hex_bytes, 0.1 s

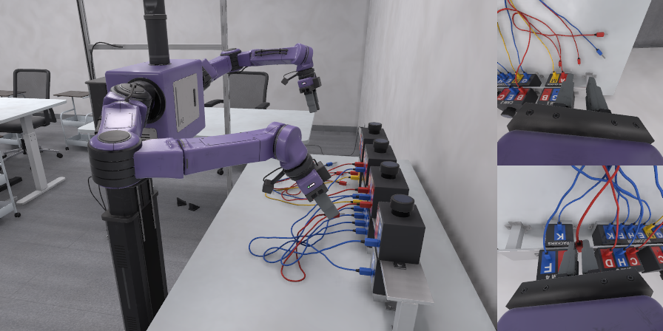R 185 420 773, 56 83 5, -8 -1 100, 13. L 254 332 1445, 26 96 -13, 44 0 90, 26. Base. Camera 1446, -1 37 93, 100 1 0

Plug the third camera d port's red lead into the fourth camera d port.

7AF7D389183A7EC86AFFF800800800800800800B7E800800800
